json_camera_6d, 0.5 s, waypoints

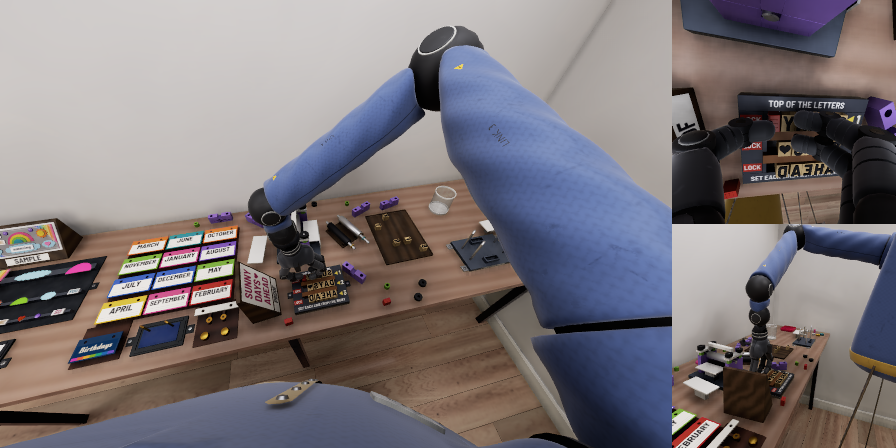R -104 183 792, 15 63 77, 96 -26 3, 19, tips 0 -22 159, 15 20 160, -15 19 160. Base. Camera 756, 0 -67 -74
{"arm": {"position": [-0.104, 0.183, 0.792], "rotation": [-0.222, -0.734, 0.642, 0.964, -0.264, 0.032], "gripper": 0.019, "thumb": [0.000, -0.022, 0.159], "index": [0.015, 0.020, 0.160], "middle": [-0.015, 0.019, 0.160]}, "base": [0.000, 0.000, 0.000]}

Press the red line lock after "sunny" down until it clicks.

{"arm": {"position": [-0.095, 0.189, 0.800], "rotation": [-0.216, -0.728, 0.651, 0.955, -0.298, -0.016], "gripper": 0.018, "thumb": [0.000, -0.021, 0.159], "index": [0.015, 0.021, 0.161], "middle": [-0.015, 0.019, 0.160]}, "base": [0.000, 0.000, 0.000]}
